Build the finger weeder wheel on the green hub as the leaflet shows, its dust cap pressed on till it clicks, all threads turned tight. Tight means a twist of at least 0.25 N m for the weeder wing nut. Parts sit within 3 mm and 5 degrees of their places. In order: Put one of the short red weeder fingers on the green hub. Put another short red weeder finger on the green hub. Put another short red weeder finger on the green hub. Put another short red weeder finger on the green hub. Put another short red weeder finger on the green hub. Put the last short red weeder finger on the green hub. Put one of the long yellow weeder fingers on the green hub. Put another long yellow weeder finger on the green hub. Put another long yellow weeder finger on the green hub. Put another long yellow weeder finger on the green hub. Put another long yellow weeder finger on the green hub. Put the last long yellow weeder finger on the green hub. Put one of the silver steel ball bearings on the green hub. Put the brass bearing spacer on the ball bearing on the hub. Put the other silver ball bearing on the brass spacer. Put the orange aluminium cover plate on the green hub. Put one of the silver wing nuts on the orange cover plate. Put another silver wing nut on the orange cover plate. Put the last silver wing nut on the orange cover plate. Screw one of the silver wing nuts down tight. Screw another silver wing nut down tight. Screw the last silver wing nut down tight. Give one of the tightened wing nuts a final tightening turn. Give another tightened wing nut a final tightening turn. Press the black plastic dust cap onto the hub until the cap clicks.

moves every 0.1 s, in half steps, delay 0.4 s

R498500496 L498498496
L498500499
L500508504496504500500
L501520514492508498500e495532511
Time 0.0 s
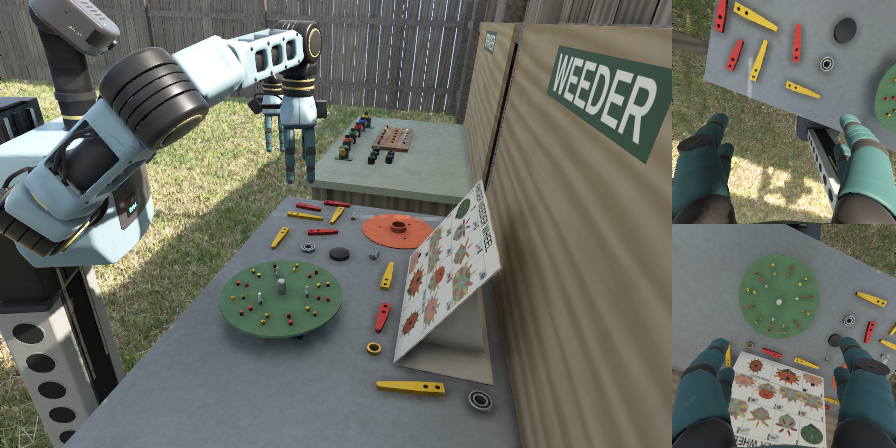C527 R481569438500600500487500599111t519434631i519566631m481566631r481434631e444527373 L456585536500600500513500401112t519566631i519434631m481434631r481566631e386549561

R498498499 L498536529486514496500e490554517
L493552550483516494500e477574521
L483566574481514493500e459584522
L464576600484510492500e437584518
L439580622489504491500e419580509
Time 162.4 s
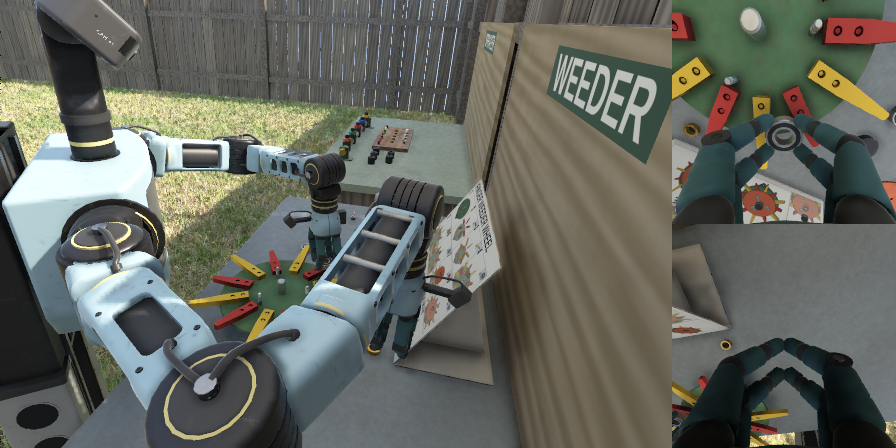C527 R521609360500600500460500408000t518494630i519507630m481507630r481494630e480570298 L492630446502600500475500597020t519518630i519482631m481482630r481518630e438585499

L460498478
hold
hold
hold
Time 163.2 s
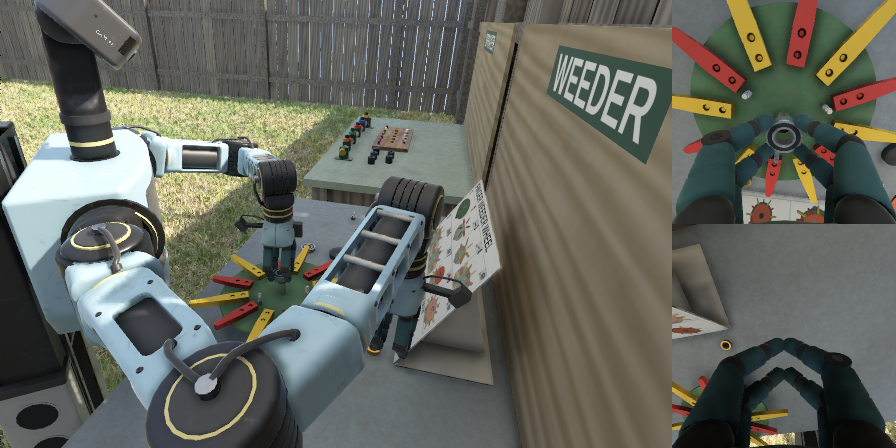C527 R521609360500600500460500408000t518494631i519507631m481507630r481494630e480570298 L471629433501600500506500600020t519518630i519482631m481482630r481518630e437587500

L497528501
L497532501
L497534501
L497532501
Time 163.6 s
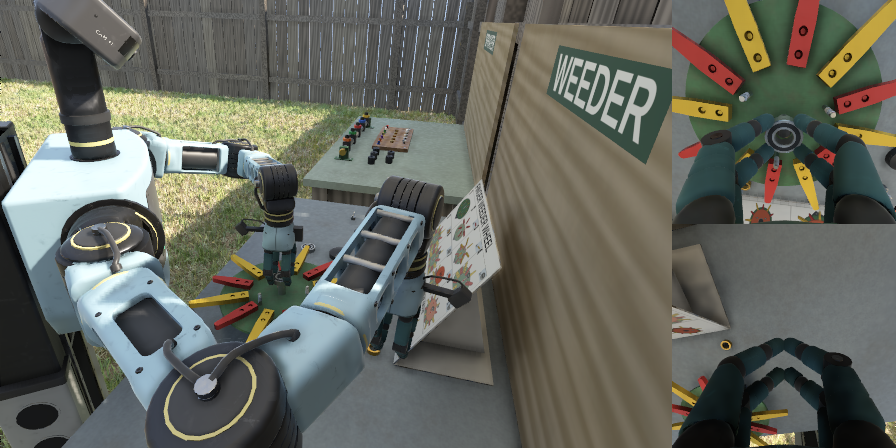C527 R521609360500600500460500408000t518494631i519507631m481507630r481494630e480570298 L471632433500600500506500600020t519518630i519482631m481482630r481518630e436588500

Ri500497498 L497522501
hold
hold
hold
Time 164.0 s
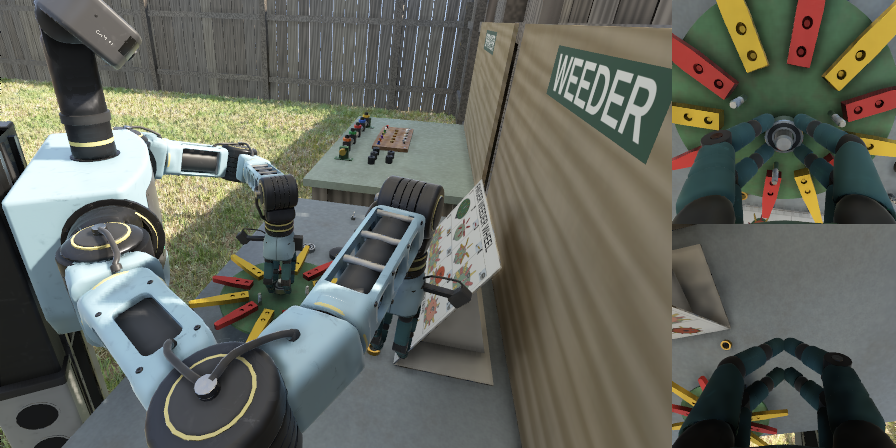C527 R521609360500600500460500408000t518494631i519507631m481507630r481494630e480570298 L471638433500600500506500600020t519518630i519482631m481482630r481518630e435590500

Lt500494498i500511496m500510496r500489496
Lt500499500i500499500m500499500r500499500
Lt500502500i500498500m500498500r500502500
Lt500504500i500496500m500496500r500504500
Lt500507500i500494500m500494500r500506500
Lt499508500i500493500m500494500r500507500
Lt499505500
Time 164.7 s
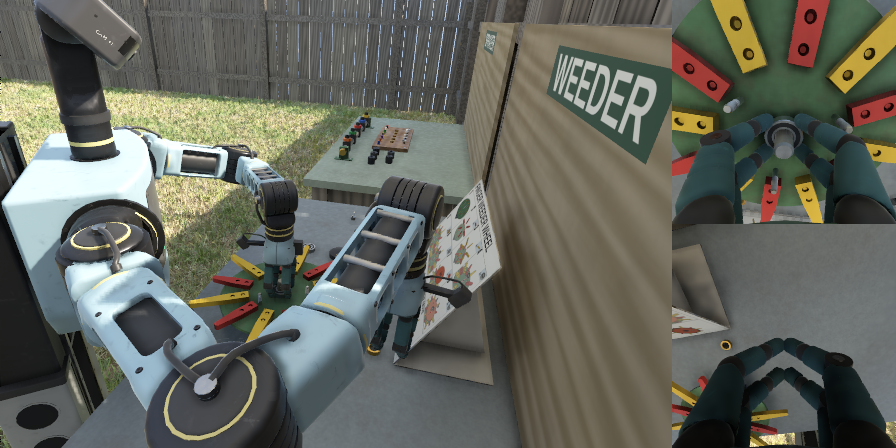C527 R521609360500600500460500408000t518494631i519507630m481507630r481494630e480570298 L471640433500600500506500600022t519518630i519480631m481480630r481519631e435592500

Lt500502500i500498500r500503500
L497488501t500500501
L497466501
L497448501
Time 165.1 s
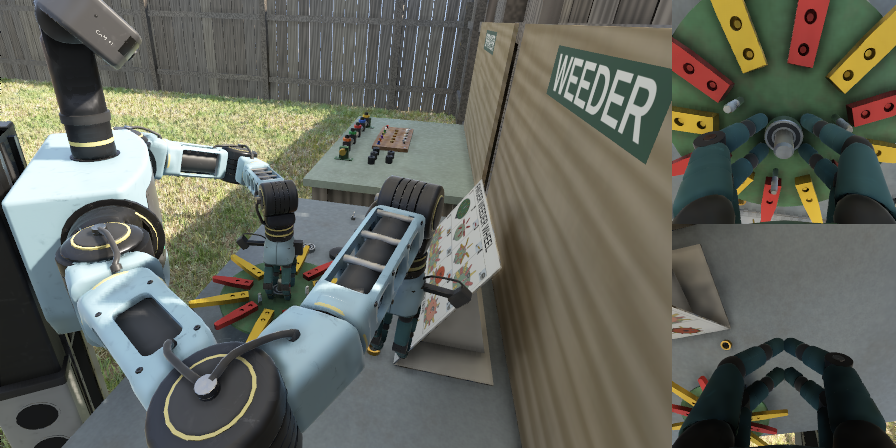C527 R521609360500600500460500408000t518494631i519507630m481507630r481494630e480570298 L471640433500600500506500600037t519527630i519474631m481474631r481526631e435592500

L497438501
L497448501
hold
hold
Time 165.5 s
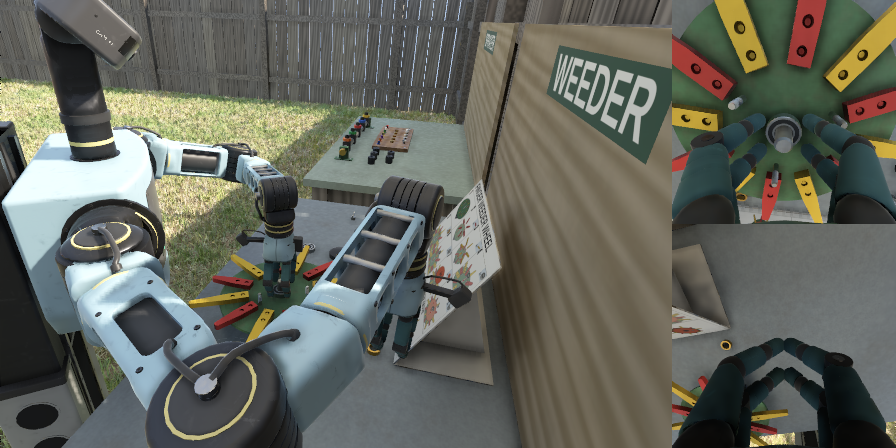C527 R521609360500600500460500408000t518494631i519507630m481507630r481494630e480570298 L471636433500600500506500600038t519527631i519473631m481473631r481527631e435591500

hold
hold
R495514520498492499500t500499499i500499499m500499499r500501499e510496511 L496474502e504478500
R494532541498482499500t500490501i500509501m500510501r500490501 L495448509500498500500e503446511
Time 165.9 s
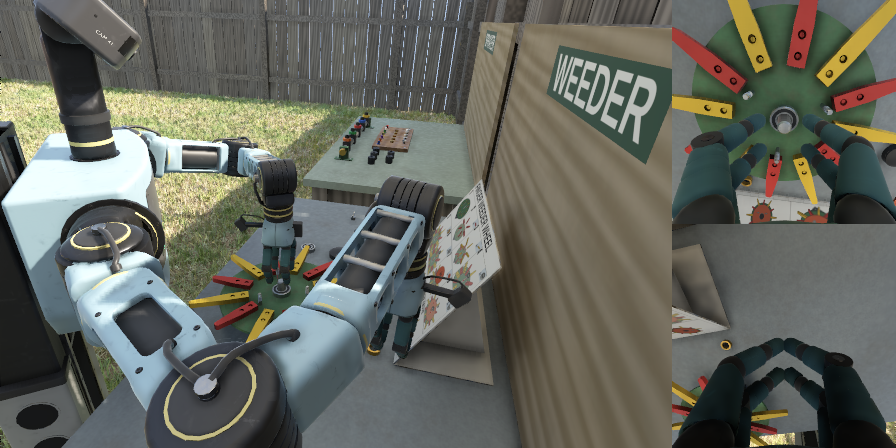C527 R521609360500600500460500408000t518494631i519507630m481507630r481494630e480570298 L471628433500600500506500600038t519527631i519473631m481473631r481527631e437587500

R492552566500470500500t500480501i500519501m500522501r500478501 L488428539500488500500e482420533
R489568583500460500500t500479501i500522501m500524501r500476501e544512546 L481428573500474500500e456428557
R487576593501456498500m500517500r500482500 L471444604500464500500
R487580598501454498500i500509500r500491500 L465464619500458500500
R489580599501454498500r500497500 L462478627500456500500
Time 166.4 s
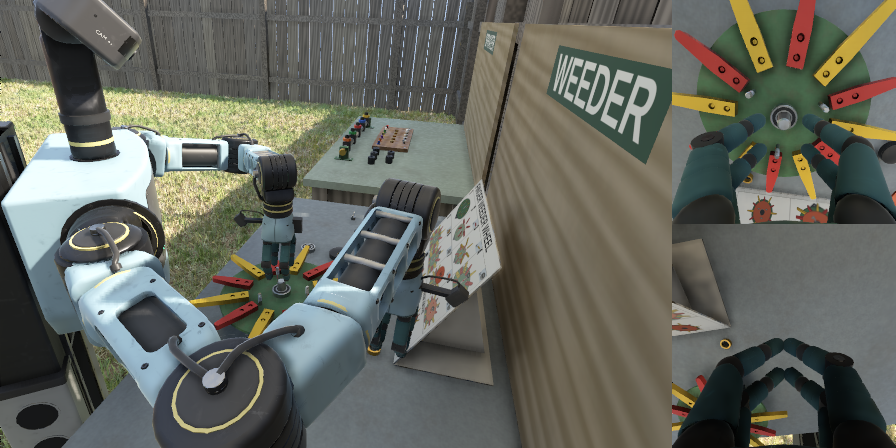C527 R521611363500600500464500407000t518491630i519508630m481508630r481492630e481570299 L471625433500600500506500600037t519527631i519473631m481473631r481527631e437583501

R488582596501454498500i500501500m500501500r500500499 L464486628502454501500
R488582596501456498500m500499500r500501500 L463490630502454501500
R488578591503456499500t500501500 L463492630501454503500
R490568581503462499500 L463492630501454503500
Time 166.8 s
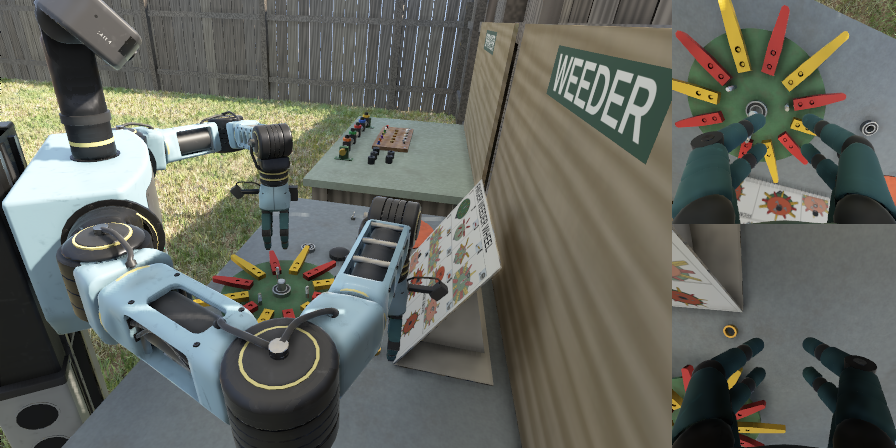C527 R520626381500600499493499400041t518471631i519529631m481530631r481470631e491574312 L466614452501600499484501599037t519527631i519473631m481473631r481527631e421574515

R492552563503470499500 L464492631502454501500
R494532536501482498500m500499500r500501500 L463492630502454501500
R495514516 L464492628502454501500
L464490628502452501500
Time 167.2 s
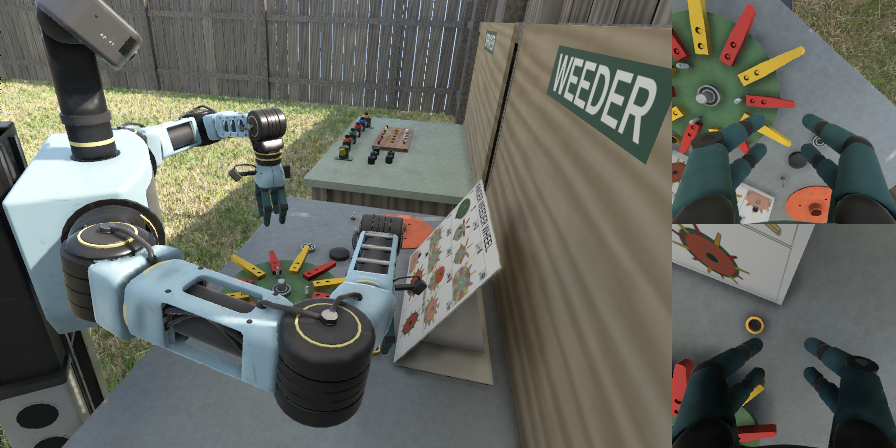C527 R518641398500600499520499402042t518471631i519529631m481530631r481470631e498579326 L460612475500600499457501590037t519527631i519473631m481473631r481527631e400573524

L463490625502454501500
L468492609502460501500
L474494588502468501500
L485498552
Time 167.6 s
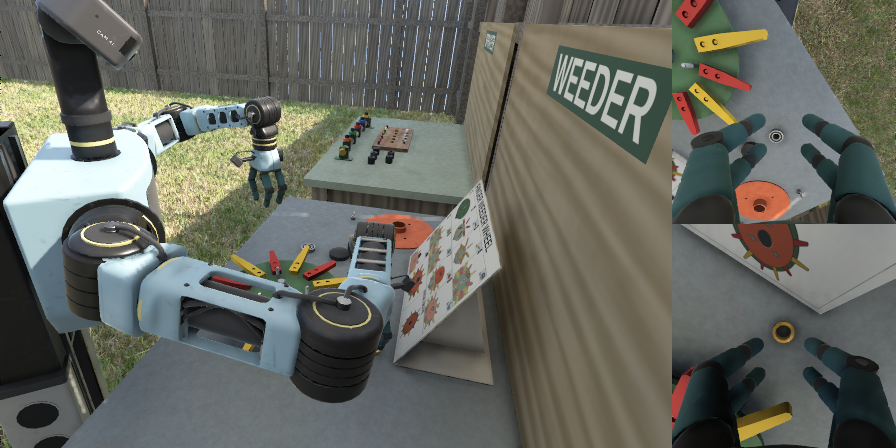C527 R517647404500600499530499405041t518471631i519529631m481529631r481471631e499581331 L455610495500600499436501577037t519527631i519473631m481473631r481527631e386573525

L493498524
L498500503503498499500
L498498499
R499498497
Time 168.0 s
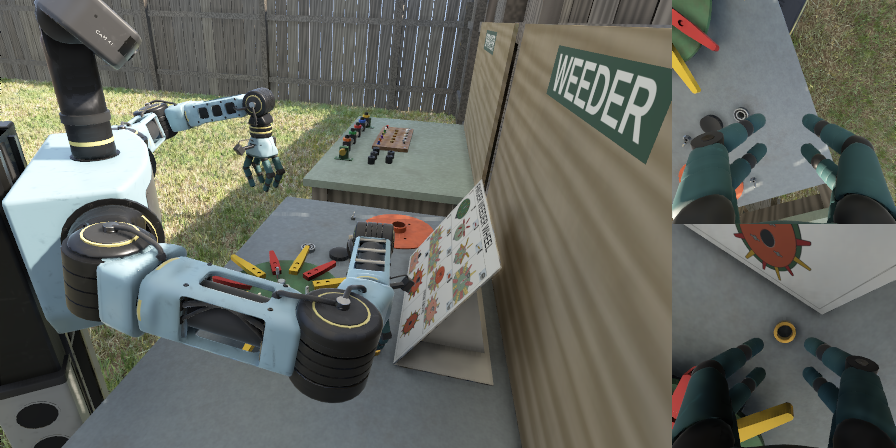C527 R517647404500600500530500405041t518471631i519529631m481529631r481471631e499581330 L449609517500600499418501557037t519527631i519473631m481473631r481527631e374572524

hold
hold
R500500496 L500500496
hold
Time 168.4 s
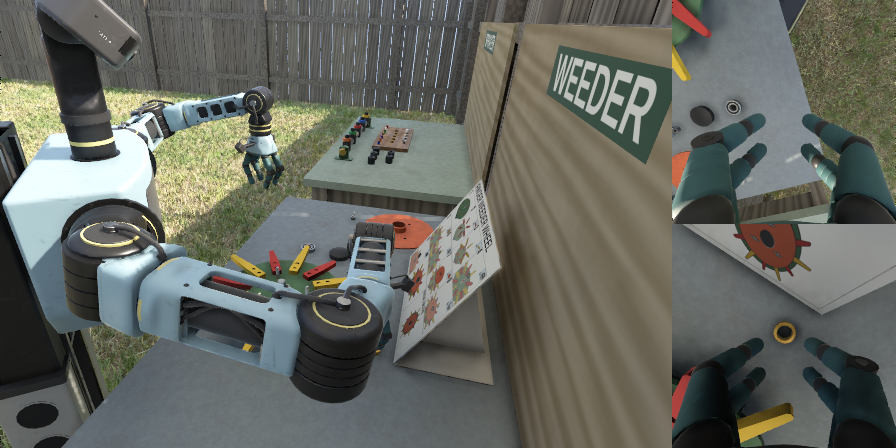C527 R517647404500600500530500405041t518471631i519529631m481529631r481471631e499581330 L449609518501600499417501556037t519527631i519473631m481473631r481527631e374572524

R500500496
hold
L498498496
hold
hold
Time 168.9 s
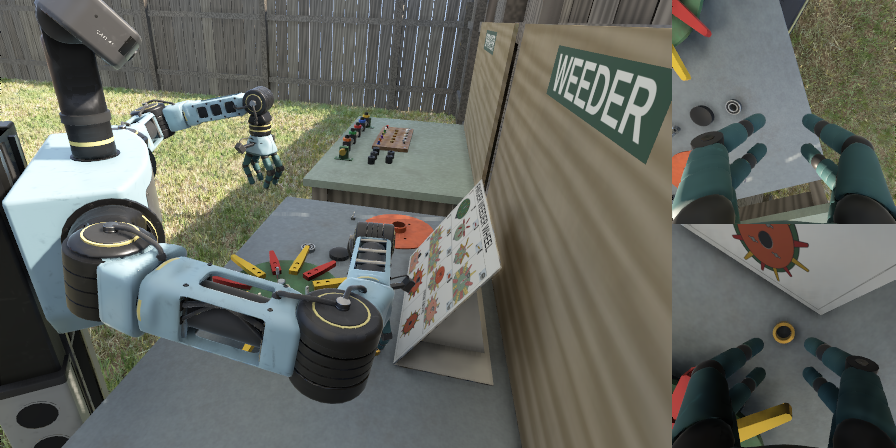C527 R517647404500600500530500405041t518471631i519529631m481529631r481471631e499581330 L449609518501600500417501555037t519527631i519473631m481473631r481527631e374572524

R498514499
R498530499t500505500i500495500m500495500r500505500
R498542499
R499542497t500506500i500495500m500495500r500505500
R499530497t500506500i500495500m500495500r500505500
Rt500506500i500495500m500495500r500505500
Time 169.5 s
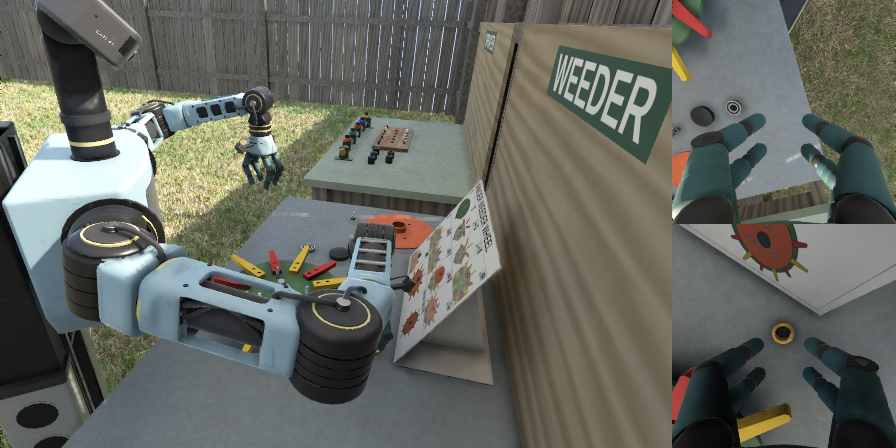C527 R518648404500600500530500405041t518471631i519529631m481529631r481471631e499582330 L449609518501600500417501555037t519527631i519473631m481473631r481527631e374572524

Rt500506500i500495500m500495500r500505500
Rt500501500i500499500m500495500r500505500
Rm500495500r500505500
Rm500495500r500505500
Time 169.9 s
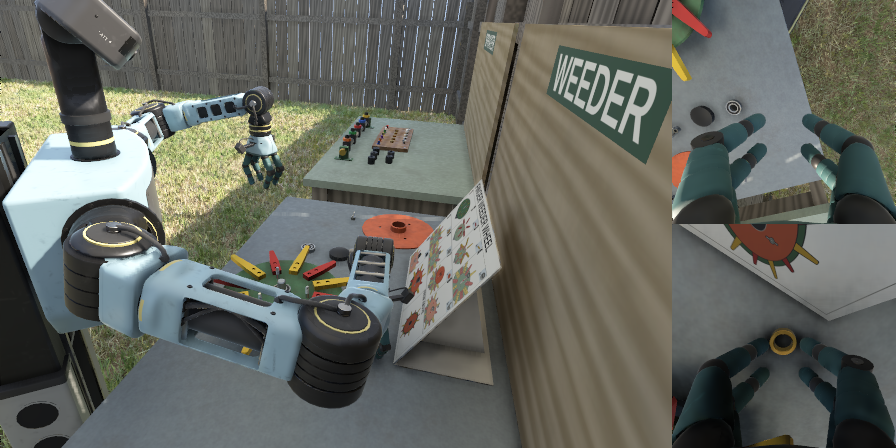C527 R518654404500600499530499405030t518478631i519524631m481524631r481476631e499584331 L449609518501600500417501555037t519527631i519473631m481473631r481527631e374572524

Rm500495500r500505500
Rm500495500r500505500
Rm500495500r500505500
Rm500495500r500505500
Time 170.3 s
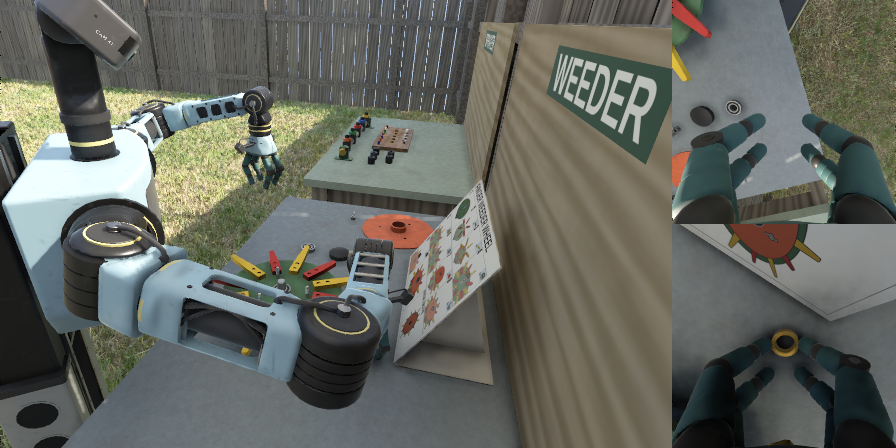C527 R518655404500600500530500405026t518480632i519523632m481518631r481482631e498585331 L449609518501600500417501555037t519527631i519473631m481473631r481527631e374572524

Rm500495500r500505500
Rm500495500r500505500
Rm500495500r500505500
Rt500502499i500498499m500499499r500501499
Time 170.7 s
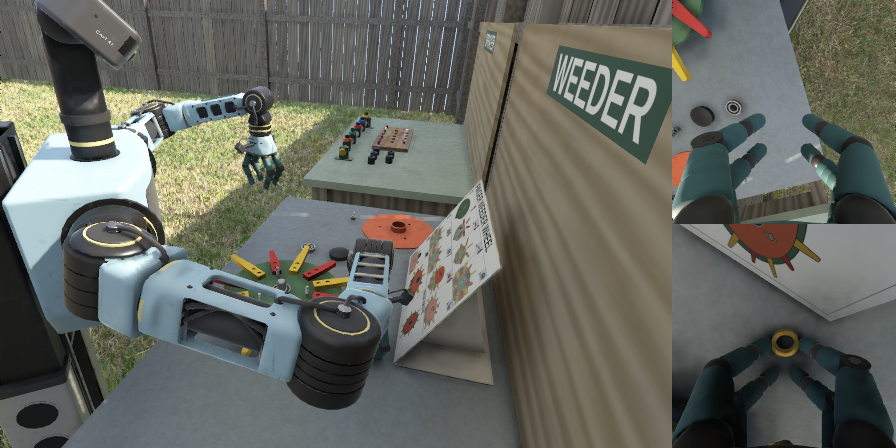C527 R518655404500600500530500405027t518480631i519523632m481513631r481487631e498585331 L449609518501600500417501555037t519527631i519473631m481473631r481527631e374572524

Rt500506498i500491497m500494497r500506497
R498486499t500510497i500485495m500489494r500512494
R498458499t500512496i500482494m500485492r500515492
R495428509
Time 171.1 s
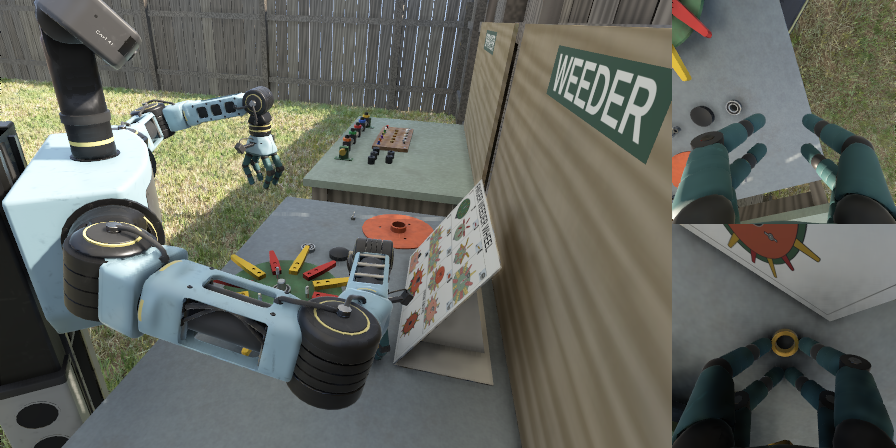C527 R518655404500600500530500405026t518480631i519523631m481507631r481493631e498585331 L449609518501600500417501555037t519527631i519473631m481473631r481527631e374572524

R490404524
R469402542500498500500e512460531
R439416557500496500500
R410440559500492500500
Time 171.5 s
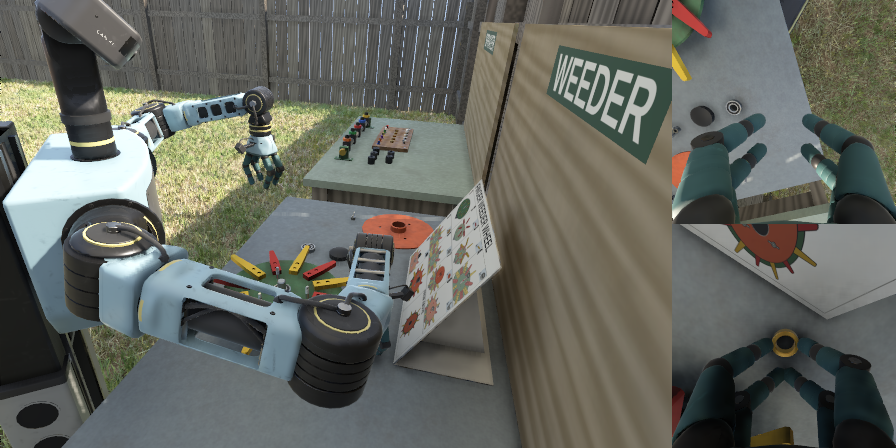C527 R518651404500600500530500405023t519482631i519521631m481506630r481495630e499584331 L449609518501600500417501555037t519527631i519473631m481473631r481527631e374572524

R390458557500490500500
R380470551502490501500
R376480549501490503500
R374490549501488503500
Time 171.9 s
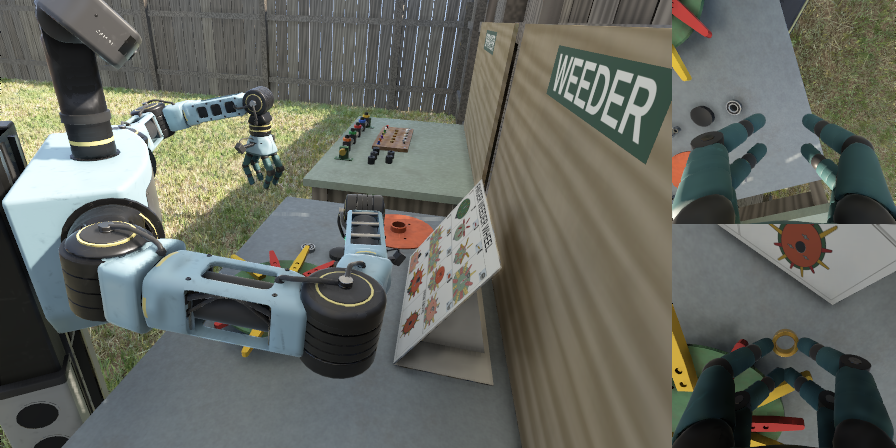C527 R511635412501600500532500405023t519482631i519522631m481506630r481495630e500577335 L449609518500600500417501555037t519527631i519473631m481473631r481527631e374571524

R374496549499488502500
R383498545500490500500
R402498538502492501500
R430498525501494503500 L499498497
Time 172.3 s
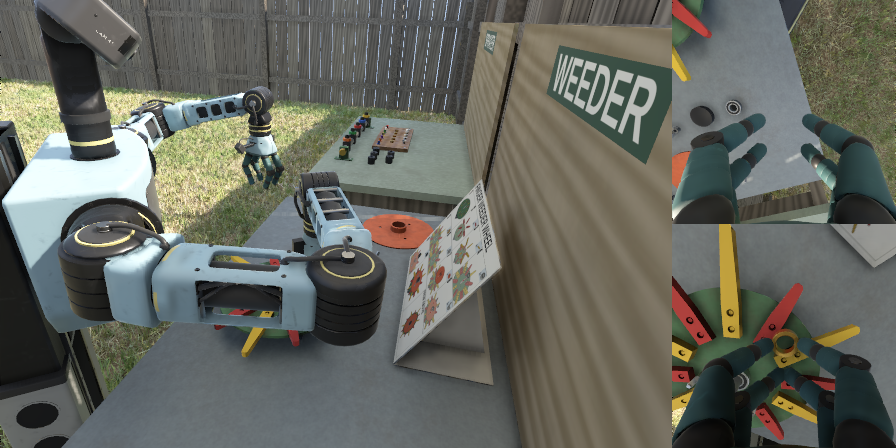C527 R487629423501600500539500408023t519482631i519521631m481506630r481495630e502575348 L449609518500600500417501555037t519527631i519473631m481473631r481527631e374571524

R463500510
hold
hold
hold
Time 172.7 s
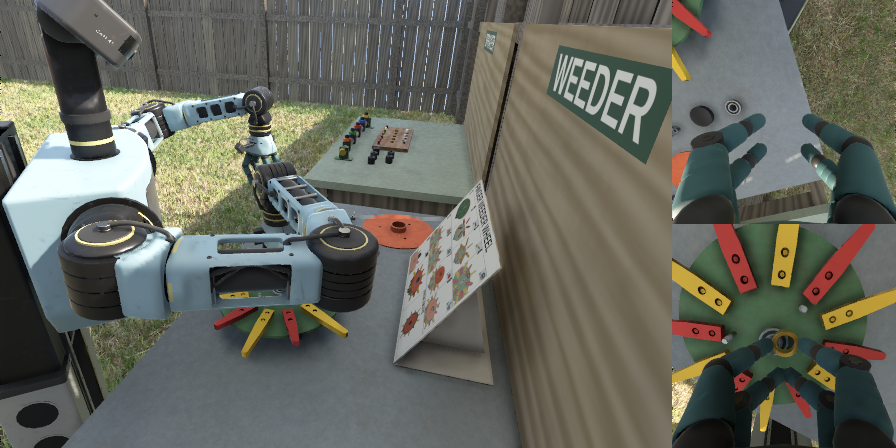C527 R470629430501600500543499410023t518482631i519521631m481506630r481495630e501576359 L449609518501600500417501555037t519527631i519473631m481473631r481527631e374571524

hold
R497506501502500497500
R497514501500500496500
R496522500500500496500
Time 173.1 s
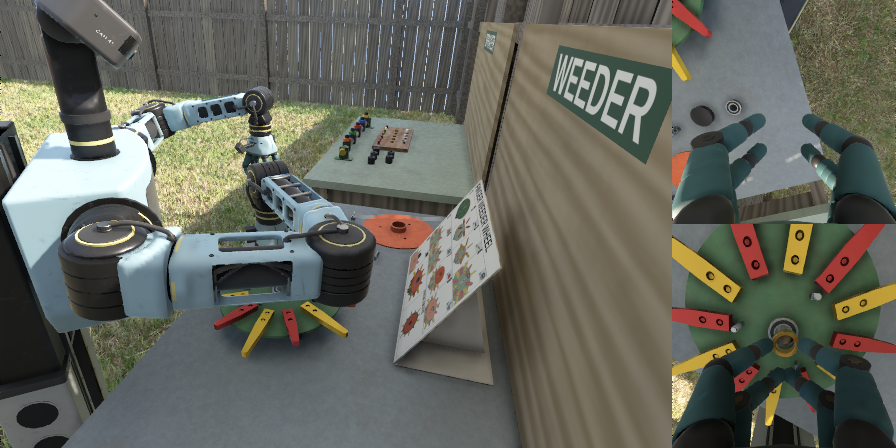C527 R467629431500600500544500410023t519482631i519521631m481506630r481495630e500576362 L449609518501600500417501555037t519527631i519473631m481473631r481527631e374571524

R498524499
R499528497
R499530497
R499522497
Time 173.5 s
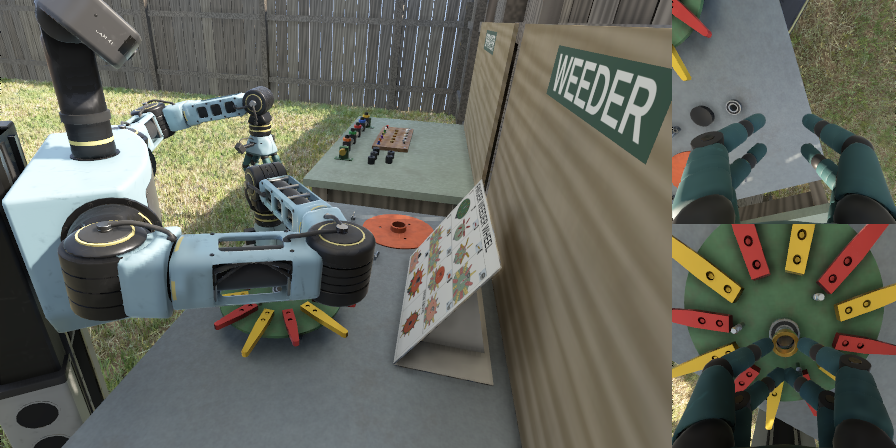C527 R467631431502600500544499410023t519482631i519521631m481506630r481495630e500577363 L449609518501600500417501555037t519527631i519473631m481473631r481527631e374571524

Ri500487496r500514493
hold
hold
hold
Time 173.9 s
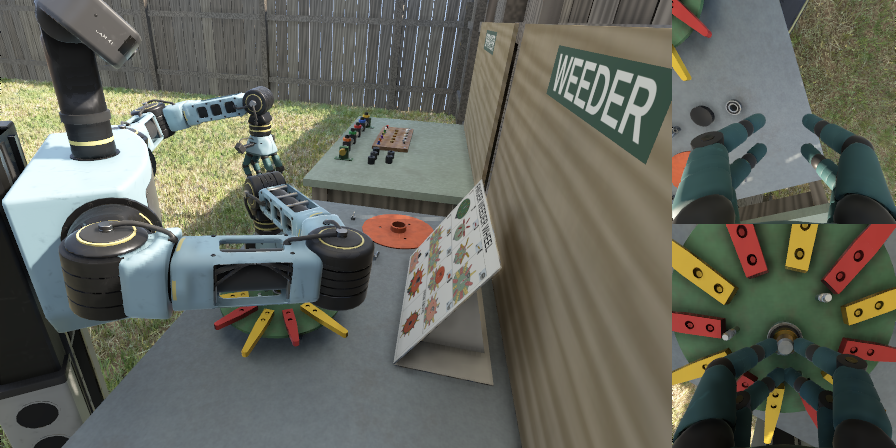C527 R467635431503600500544499410013t519487629i519516629m481506630r481495630e500579363 L449609518501600500417501555037t519527631i519473631m481473631r481527631e374571524

R499506497t500504499i500490497m500489495r500511495
R499500497t500502499i500497499m500496498r500504498
Rt500499500i500501500m500501500r500499500
R498496499t500497500i500503500m500503500r500497500
R499478497t500495500i500505500m500505500r500495500
R498454496t500490501i500509500m500514500r500486500
R498440496t500493502i500508501m500514501r500486501
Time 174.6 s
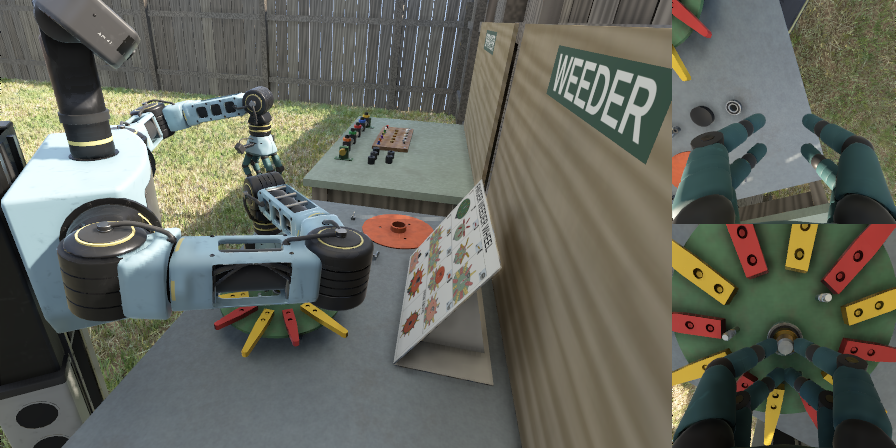C527 R467635431503600500544499410014t519487629i519517629m481506630r481494630e500579363 L449609518501600500417501555037t519527631i519473631m481473631r481527631e374572524

R498438496t500496502i500503502
R498458499i500498501r500494500
Rr500497500
Rr500498500
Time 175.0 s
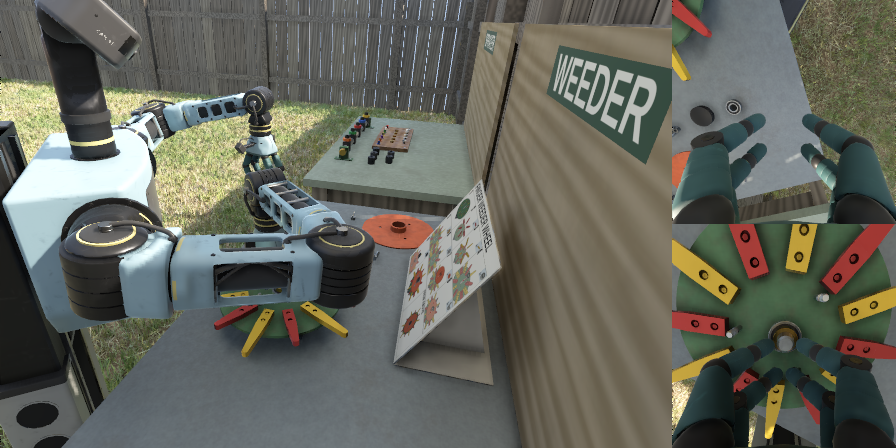C527 R467630431502600500544499410028t519479629i519523630m481514630r481486630e500576363 L449609518501600500417501555037t519527631i519473631m481473631r481527631e374571524

R499498497i500499500m500501500
hold
R500496496 L500500496502502501500t500501500i500499500r500501500
R501476494 L511514493502512501500
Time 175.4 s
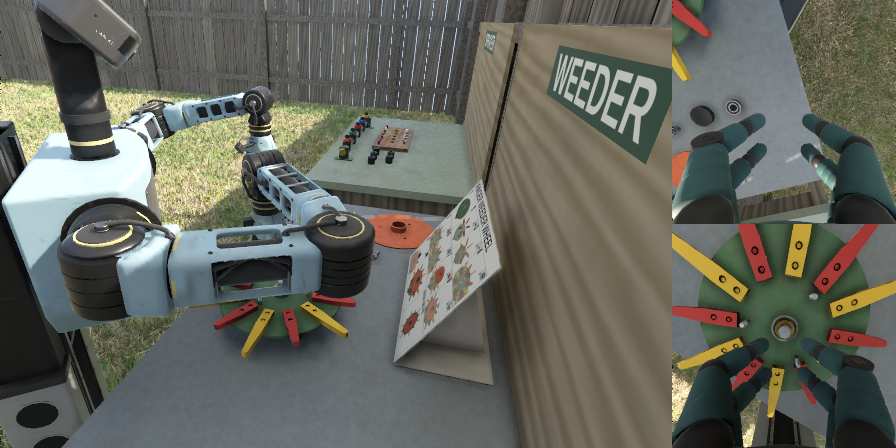C527 R467624432502600500544499410030t519477631i519524631m481522631r481478631e500573363 L449609518501600500417501555037t519527631i519473631m481473631r481527631e374571524

R508454486500504500500 L527530486500524500500
R530444459500516500500 L546552479500540500500t500501500
R553448429500530500500 L559566473500554500500
R569462406500538500500 L568578469503562499500e566518503
R578476395500542500500e500490378 L572580467501564498500
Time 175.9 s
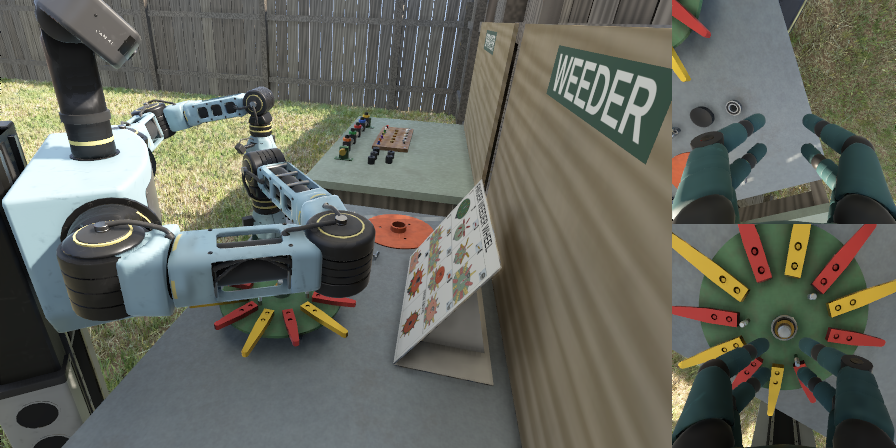C527 R467623431502600500544499410029t519477631i519523631m481523631r481477631e500573363 L449610518500600500418500557038t519527631i519473631m481473631r481528631e375572524

R579488394500544500500 L574580468501566498500
R579492394500546500500 L571580468501566498500
R579494394498546499500 L571582468501566498500
R579494394498544499500 L570580470501564498500
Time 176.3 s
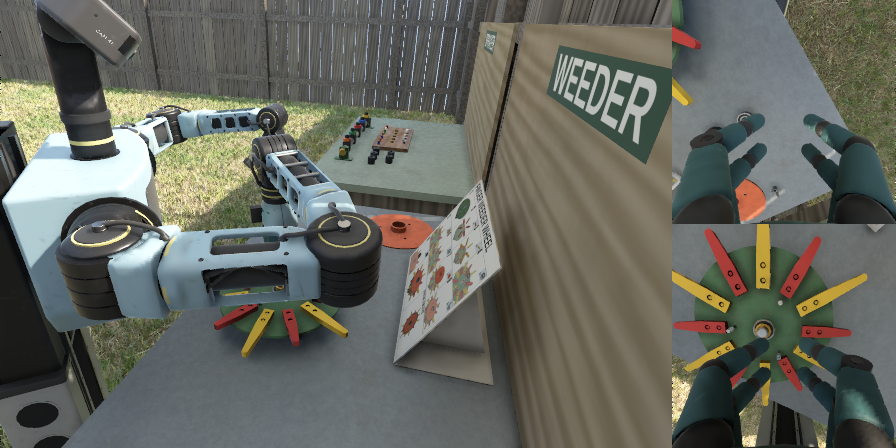C527 R475613421502600500530500405029t519477631i519523631m481523631r481477631e502569351 L459621514499600500438500579040t519528631i519472631m481473631r481528631e384575525

R579494394498544499500 L560568476501554498500
R579492394500544500500 L545552481501542498500
R579492394500546500500 L524528487501524498500
R578494393498544499500 L509512494501512498500
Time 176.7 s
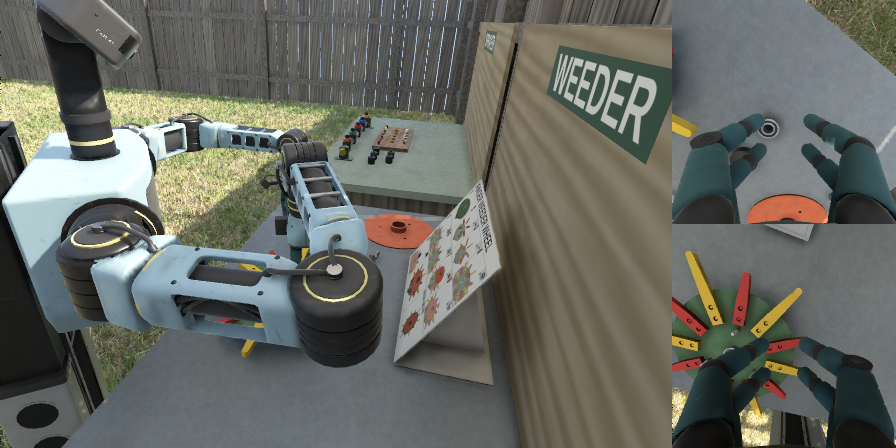C527 R491611401502600500500500400029t519477631i519523631m481523631r481477631e497569323 L474638508499600500480500598040t519528631i519472631m481473631r481528631e401581523

R579494394498544499500 L501502498
R577494397498544499500
R567494410499538497500
R553496429499530497500
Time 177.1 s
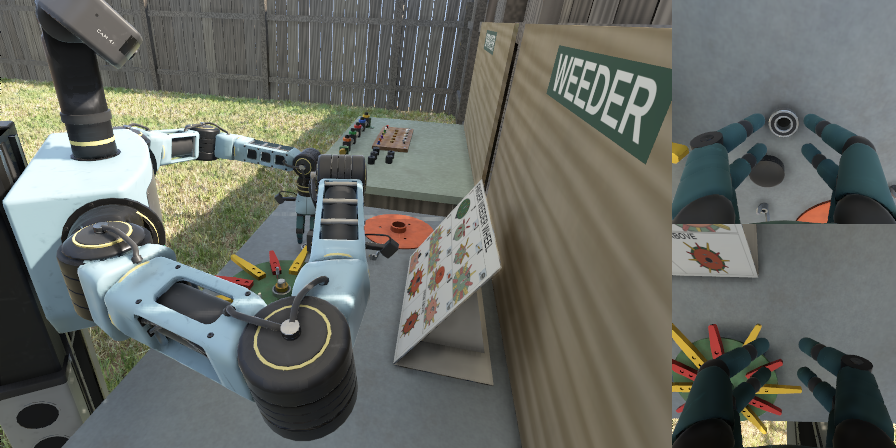C527 R504610384502600501476501403029t519477631i519523631m481523631r481477631e490570310 L481646505499600500503500600040t519528631i519472631m481473631r481528631e407584521

R531498458498518499500
hold
hold
hold
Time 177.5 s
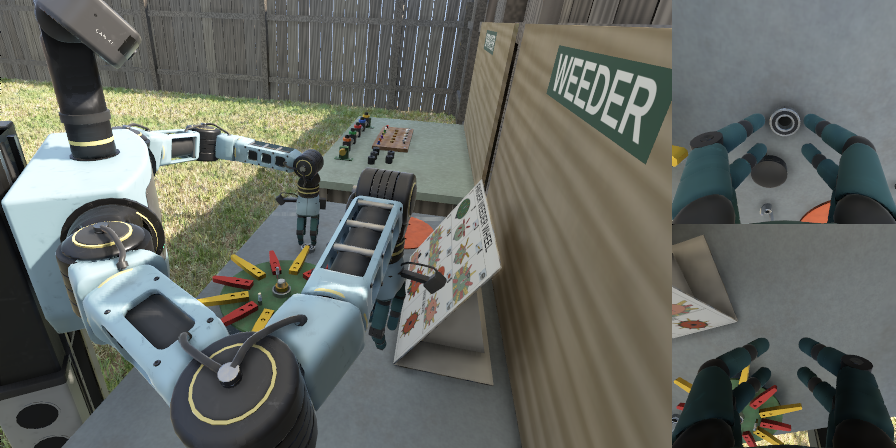C527 R518609366502600500451501413029t519477631i519523631m481523631r481477631e482571300 L482646505500600501504499600040t519528631i519472631m481473631r481528631e407584521

hold
hold
hold
hold
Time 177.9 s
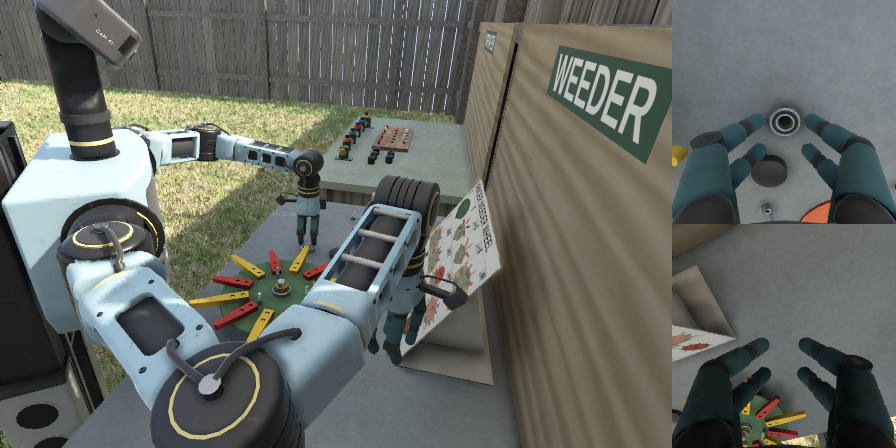C527 R522609361502600499444501417029t519477631i519523631m481523631r481477631e480571298 L482646505500600501504499600040t519528631i519472631m481473631r481528631e407584521

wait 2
R497500501 L497514501
L497530501t500495500i500505500m500504500r500496500
L497542501498500499500
R497498501 L498542499t500495500r500496500
L498528499t500495500i500505500m500504500r500496500
Lt500495500i500505501m500504501r500496501
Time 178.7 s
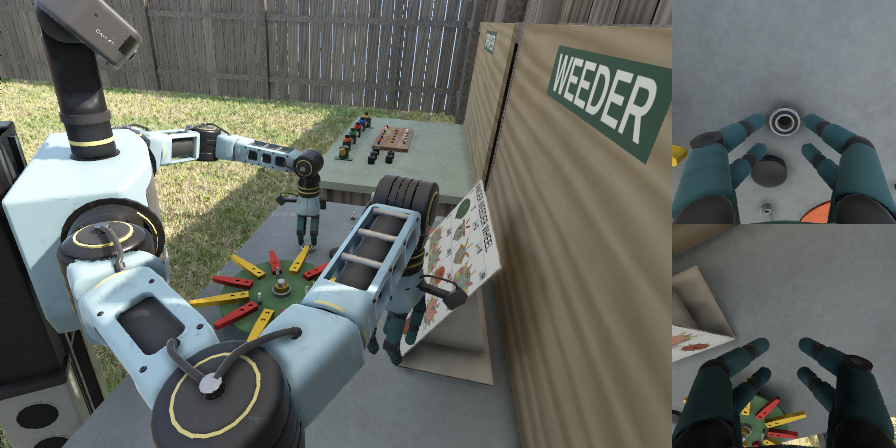C527 R522609361502600499444501417029t519477631i519523631m481523631r481477631e480571298 L482647505500600501504499600040t519528631i519472631m481473631r481528631e407584520

L497502501501500498500t500495500i500504501r500496501
Lt500499500i500505500m500504500r500496500
Li500500499m500499500r500495500
Lt500494498i500510497m500509497r500492497
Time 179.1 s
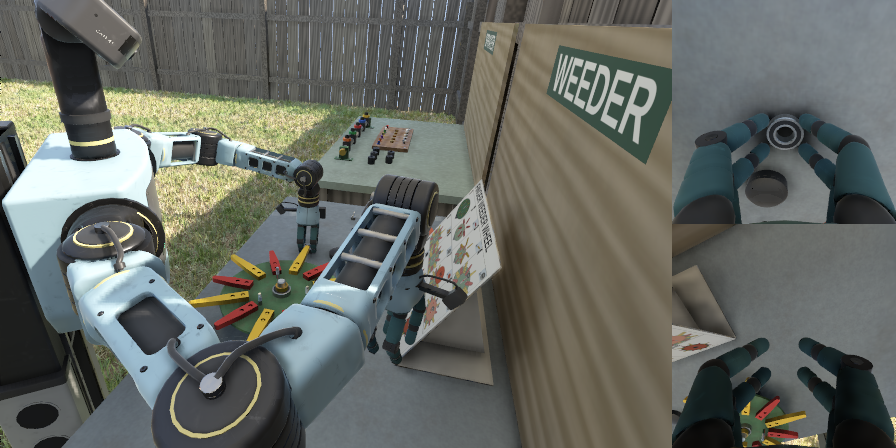C527 R522609361502600499444501417029t519477631i519523631m481523631r481477631e480571298 L482654505500600500504500600029t519522631i519477631m481477630r481524631e408586520

Lt500488495i500517493m500517494r500484494
Lt500488496i500518494m500518494r500484494
hold
L499498502
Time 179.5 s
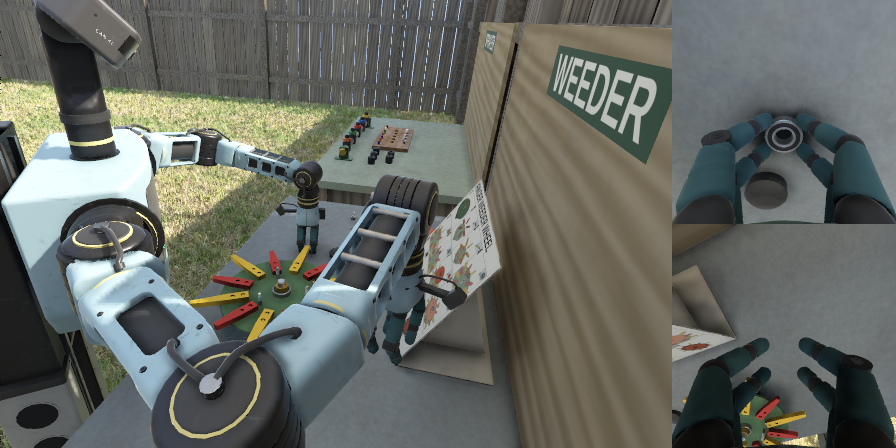C527 R522609361502600499445501417029t519477631i519523631m481523631r481477631e480571298 L482654505500600500504500600024t519520631i519480632m481478631r481521631e407587520

Li500516494
hold
hold
L498476499
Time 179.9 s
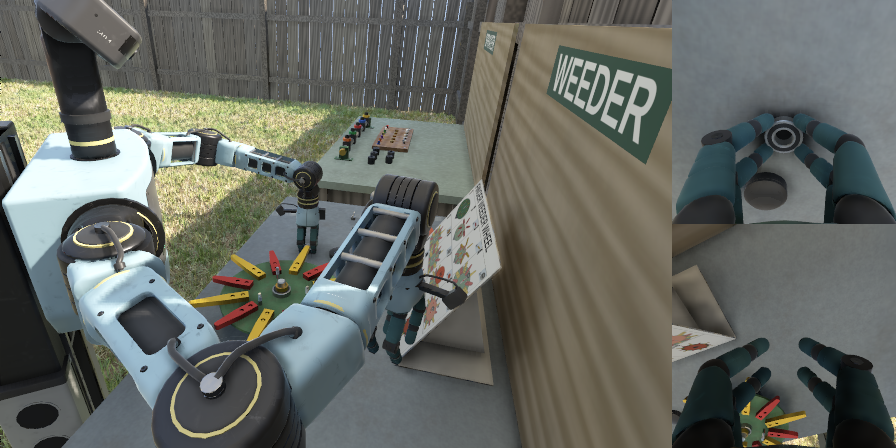C527 R522609361502600499445501417029t519477631i519523631m481523631r481477631e480571298 L482655505500600500504500600019t519517630i519482631m481480631r481519631e407587520

L497452493
L494426475
L492412453i500517493m500517494r500484494
L488406432t499489496i500519492m500519493r500482493
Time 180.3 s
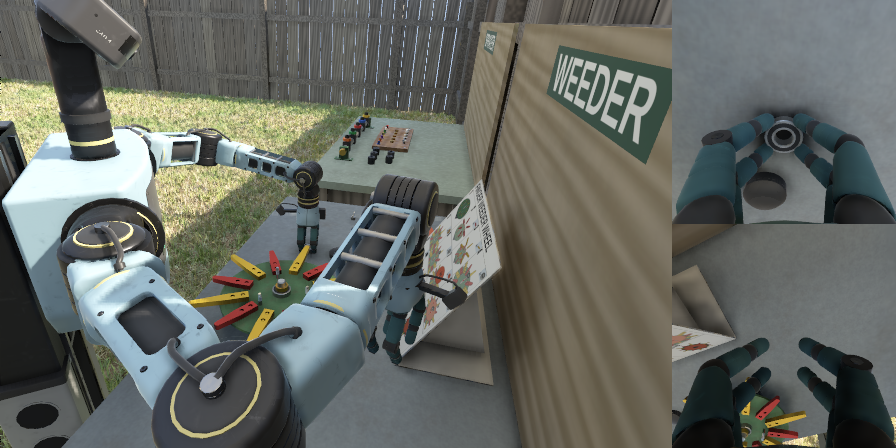C527 R522609361502600499445501417029t519477631i519523631m481523631r481477631e480571298 L482654505500600500504500600019t519517630i519482631m481480631r481519631e407586520

L486410419t499487495i500522490m500521491r500479491
L485422409m500522491r500478491
L483434401499502502500
L483450391
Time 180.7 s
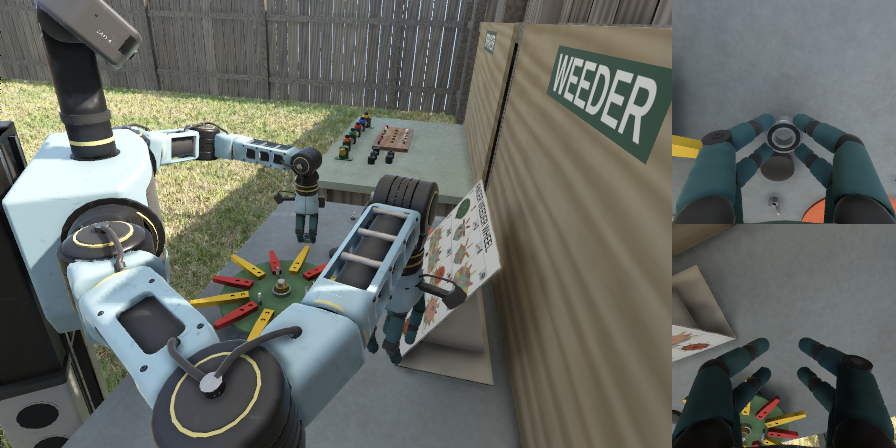C527 R522609361502600499445501417029t519477631i519523631m481523631r481477631e480571298 L481639498501600500504500600019t519517630i519482631m481481631r481519631e407582521

L482466384e546490482
L480482380e552496476
L478494379e559496468
L479504377500502500500e563506462
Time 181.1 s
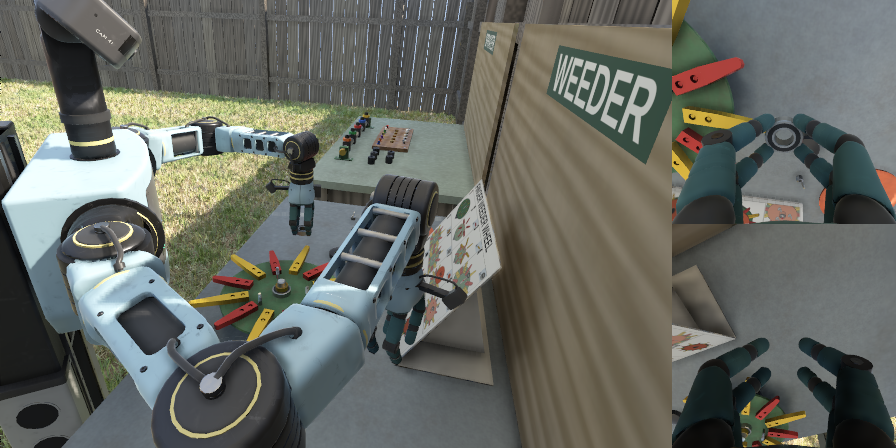C527 R522609361502600499445501417029t519477631i519523631m481523631r481477631e480571298 L478627481501600501505499600018t519517630i519483631m481481631r481519631e412579519

L481510378
L480514380
L480518384
L482518400497502501500
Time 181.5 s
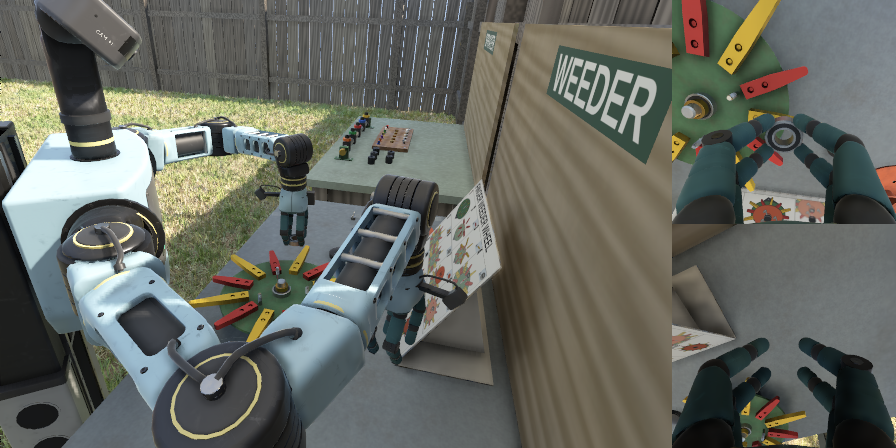C527 R522609361502600499445501417029t519477631i519523631m481523631r481477631e480571298 L475625460500600501505499600018t519517630i519483631m481481631r481519631e422579514

L486514423
L489508456
hold
hold
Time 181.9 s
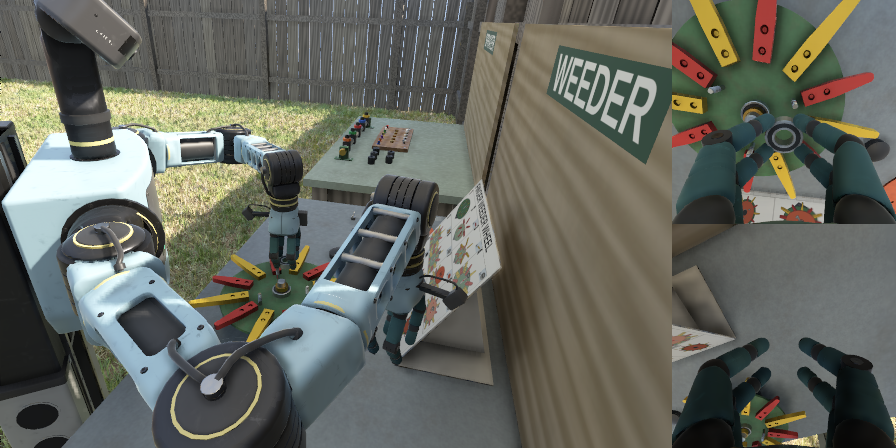C527 R522609361502600499445501417029t519477631i519523631m481523631r481477631e480571298 L473628441500600502506498600018t519517630i519483631m481481631r481519631e432580507

L497498501
hold
hold
L497504501
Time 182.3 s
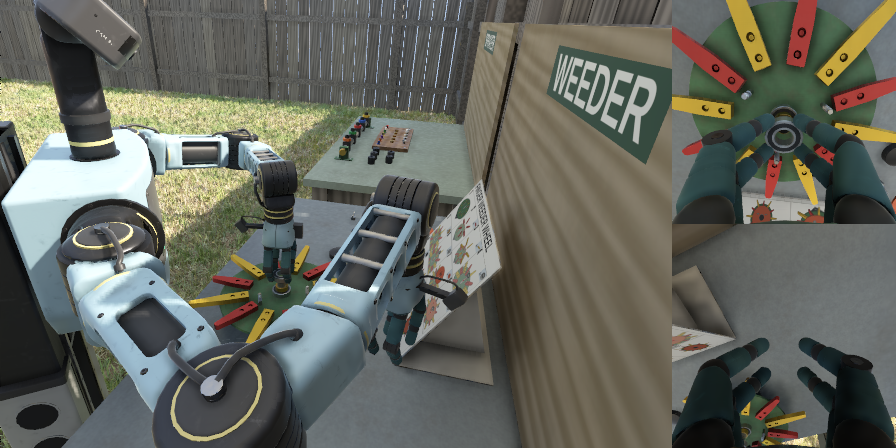C527 R522609361502600499445501417029t519477631i519523631m481523631r481477631e480571298 L471629433500600501507499600018t519517630i519483631m481481631r481519631e437582501

L496510502
L496514502
L497516501
L497518501
L497518501
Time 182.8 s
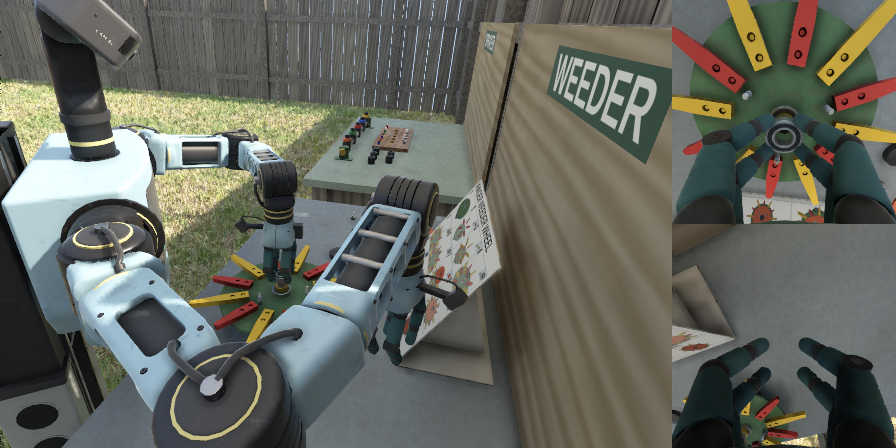C527 R522609361502600499445501417029t519477631i519523631m481523631r481477631e480571298 L471630433500600500507500600018t519517630i519483631m481481631r481519631e437582501

L497514501
hold
hold
hold
